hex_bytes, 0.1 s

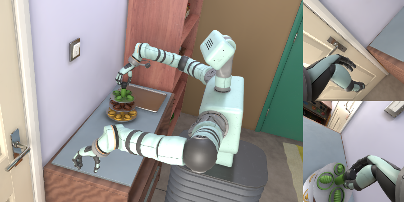R -58 737 1425, 1 100 0, -89 1 -46, 28, tips 12 19 105, 18 60 105, 3 59 105. L -134 751 789, 0 100 0, 95 0 -30, 45, tips 13 -10 105, 18 -68 106, 3 -68 106. Base. Camera 948, 6 50 86, 99 -12 0

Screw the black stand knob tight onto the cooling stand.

7FE806807800802A90D6F8008008008008008008008008008008008008008008006E0800800800800800800800800800800800800
